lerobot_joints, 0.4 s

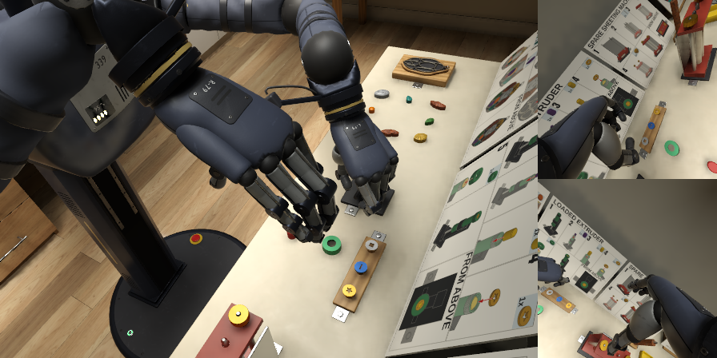R joints 106 40 -69 93 -105 97 -131, 578 -188 1194, 0 0 -100, 100 0 0, 96, tips 15 -12 123, 21 106 124, 4 106 125, -13 107 122, -28 104 102. L joints 80 24 -72 90 66 -70 24, 600 5 978, 0 0 -100, -77 64 1, 19, tips 17 -23 107, 17 -71 108, 6 -43 74, -10 -41 66, -22 -39 59. Torso joints 650. Camera 736 -403 1489, -41 56 -72, 88 45 -15
{"right_j1.pos": 106.3, "right_j2.pos": 40.1, "right_j3.pos": -69.4, "right_j4.pos": 93.1, "right_j5.pos": -105.4, "right_j6.pos": 97.5, "right_j7.pos": -130.9, "right_grip.pos": 100, "right_thumb_x.pos": 14.9, "right_thumb_y.pos": -12.0, "right_thumb_z.pos": 123.1, "right_index_x.pos": 21.1, "right_index_y.pos": 105.6, "right_index_z.pos": 124.2, "right_middle_x.pos": 3.9, "right_middle_y.pos": 106.3, "right_middle_z.pos": 125.3, "right_ring_x.pos": -12.6, "right_ring_y.pos": 106.7, "right_ring_z.pos": 121.6, "right_little_x.pos": -28.2, "right_little_y.pos": 104.4, "right_little_z.pos": 102.2, "left_j1.pos": 79.8, "left_j2.pos": 24.1, "left_j3.pos": -71.6, "left_j4.pos": 89.7, "left_j5.pos": 66.0, "left_j6.pos": -70.2, "left_j7.pos": 23.7, "left_grip.pos": 19, "left_thumb_x.pos": 16.7, "left_thumb_y.pos": -23.4, "left_thumb_z.pos": 106.7, "left_index_x.pos": 17.2, "left_index_y.pos": -70.6, "left_index_z.pos": 107.7, "left_middle_x.pos": 6.5, "left_middle_y.pos": -43.5, "left_middle_z.pos": 74.3, "left_ring_x.pos": -10.4, "left_ring_y.pos": -40.5, "left_ring_z.pos": 65.9, "left_little_x.pos": -21.6, "left_little_y.pos": -39.3, "left_little_z.pos": 59.3, "t1.pos": 650.0}

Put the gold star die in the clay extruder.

{"right_j1.pos": 106.3, "right_j2.pos": 40.2, "right_j3.pos": -69.4, "right_j4.pos": 93.1, "right_j5.pos": -105.4, "right_j6.pos": 97.5, "right_j7.pos": -130.9, "right_grip.pos": 100, "right_thumb_x.pos": 14.9, "right_thumb_y.pos": -12.0, "right_thumb_z.pos": 123.1, "right_index_x.pos": 21.1, "right_index_y.pos": 105.6, "right_index_z.pos": 124.2, "right_middle_x.pos": 3.9, "right_middle_y.pos": 106.3, "right_middle_z.pos": 125.3, "right_ring_x.pos": -12.6, "right_ring_y.pos": 106.7, "right_ring_z.pos": 121.6, "right_little_x.pos": -28.2, "right_little_y.pos": 104.3, "right_little_z.pos": 102.2, "left_j1.pos": 74.5, "left_j2.pos": 14.4, "left_j3.pos": -75.3, "left_j4.pos": 79.9, "left_j5.pos": 58.3, "left_j6.pos": -63.6, "left_j7.pos": 25.0, "left_grip.pos": 20, "left_thumb_x.pos": 16.4, "left_thumb_y.pos": -23.2, "left_thumb_z.pos": 106.6, "left_index_x.pos": 17.2, "left_index_y.pos": -71.3, "left_index_z.pos": 107.6, "left_middle_x.pos": 6.5, "left_middle_y.pos": -43.6, "left_middle_z.pos": 73.7, "left_ring_x.pos": -10.5, "left_ring_y.pos": -40.5, "left_ring_z.pos": 66.0, "left_little_x.pos": -21.2, "left_little_y.pos": -39.2, "left_little_z.pos": 58.7, "t1.pos": 649.8}
